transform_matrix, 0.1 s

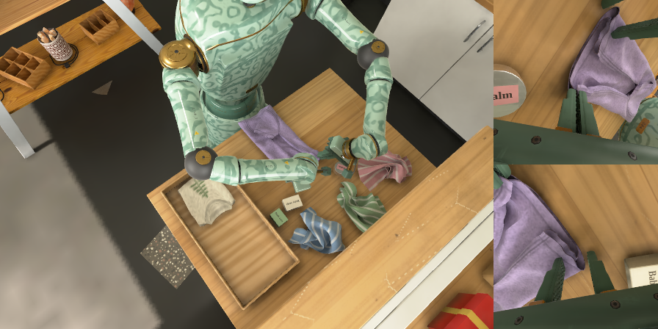R 552 -111 17, -11 13 -99, 92 -36 -15, 33. L 550 17 39, -45 -28 -85, -77 -37 53, 3. Base. Camera 699 -430 1011, -28 20 -94, 61 79 -1
right matrix: 0.376 0.920 -0.115 0.552 0.924 -0.362 0.126 -0.111 0.074 -0.153 -0.985 0.017; gripper: 0.033
left matrix: 0.460 -0.765 -0.450 0.550 -0.886 -0.367 -0.283 0.017 0.051 0.529 -0.847 0.039; gripper: 0.003
base: 0.000 0.000 0.000

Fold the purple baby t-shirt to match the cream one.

right matrix: 0.384 0.916 -0.114 0.550 0.920 -0.370 0.127 -0.110 0.074 -0.154 -0.985 0.016; gripper: 0.028
left matrix: 0.461 -0.765 -0.451 0.550 -0.886 -0.367 -0.283 0.017 0.051 0.530 -0.847 0.039; gripper: 0.000
